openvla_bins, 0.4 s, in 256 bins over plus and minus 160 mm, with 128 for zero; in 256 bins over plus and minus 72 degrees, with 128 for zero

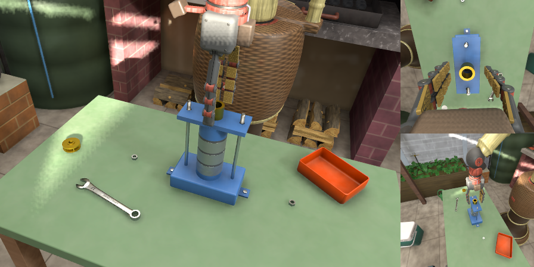R 30 -55 616, -6 78 63, -33 58 -75, 73. Camera 547, 6 -78 -62

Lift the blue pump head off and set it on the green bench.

127 138 136 128 128 128 89
